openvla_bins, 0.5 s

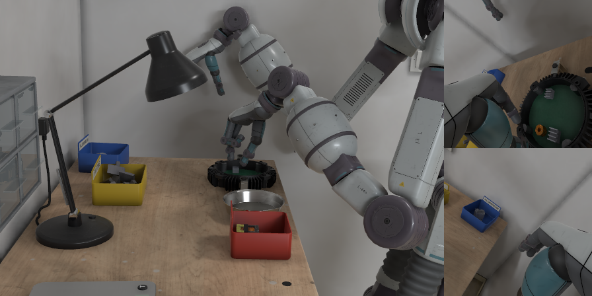R -75 -185 2021, -3 96 27, -100 -2 -2, 119, tips 21 -14 152, 30 130 154, 6 130 155. L 42 23 1712, -25 96 11, 73 26 -63, 13, tips 21 -35 153, 23 -81 155, 8 -55 93. Base. Camera 567, 3 -96 -27

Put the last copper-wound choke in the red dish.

128 128 128 128 128 128 255 128 128 128 128 128 128 128 128 128 127 136 140 128 126 129 28 128 128 128 128 128 128 128 128 128 128 128 128
